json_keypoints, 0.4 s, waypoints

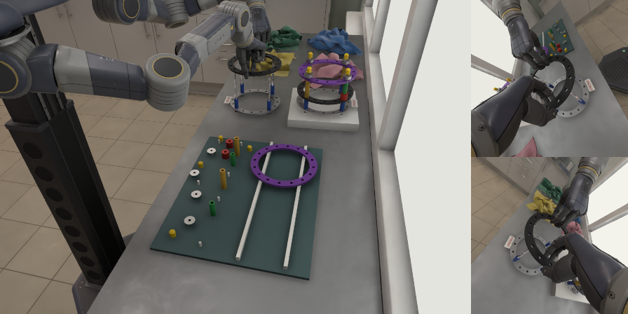R 436 300 159, 4 1 -100, 13 99 1, 16, tips 15 32 125, 24 62 125, 6 63 125, -10 43 56, -22 42 51. L 426 459 159, 3 1 -100, -28 96 0, 16, tips 15 -33 124, 24 -63 125, 6 -65 126, -10 -42 56, -22 -42 51. Base. Camera 675 -721 641, -22 76 -62, 97 24 -4
{"right": {"points": [432.1, 298.8, 278.8, 434.0, 281.9, 158.7, 438.7, 317.2, 159.1], "thumb": [14.6, 32.1, 124.6], "index": [24.0, 62.2, 125.0], "middle": [6.1, 63.1, 125.2], "ring": [-10.5, 43.1, 55.7], "little": [-22.2, 42.1, 50.6]}, "left": {"points": [421.6, 458.0, 279.3, 420.8, 476.2, 159.3, 430.8, 441.7, 159.4], "thumb": [15.0, -33.2, 124.0], "index": [24.0, -63.1, 125.0], "middle": [6.0, -65.0, 125.6], "ring": [-9.9, -42.4, 56.2], "little": [-21.8, -41.5, 51.0]}, "base": [0.0, 0.0, 0.000]}

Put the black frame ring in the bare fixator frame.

{"right": {"points": [432.7, 298.2, 270.9, 435.5, 288.8, 150.9, 438.3, 309.2, 151.1], "thumb": [16.2, 49.1, 119.4], "index": [22.8, 54.5, 122.6], "middle": [5.5, 52.3, 120.4], "ring": [-10.7, 43.4, 55.6], "little": [-21.8, 42.1, 50.5]}, "left": {"points": [422.8, 458.3, 271.2, 423.9, 469.5, 151.3, 429.8, 449.1, 151.3], "thumb": [17.7, -48.9, 119.0], "index": [22.0, -53.1, 122.1], "middle": [5.6, -57.5, 122.9], "ring": [-10.0, -42.7, 56.1], "little": [-21.0, -40.7, 51.8]}}
